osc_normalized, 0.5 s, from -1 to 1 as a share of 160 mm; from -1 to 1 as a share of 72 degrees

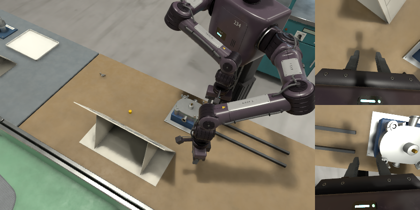R 275 157 125, 0 0 -100, 63 -78 0, 43. L 505 299 91, -1 0 -100, -60 -80 1, 40. Base. Camera 971 599 1088, -38 -49 -78, -82 56 5

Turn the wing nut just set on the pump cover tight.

[0.053, -0.245, -0.002, -0.001, -0.002, 0.099, 0.22, 0.003, -0.002, -0.001, 0.000, 0.000, 0.000, 0.27, 0.000, 0.000, 0.000]
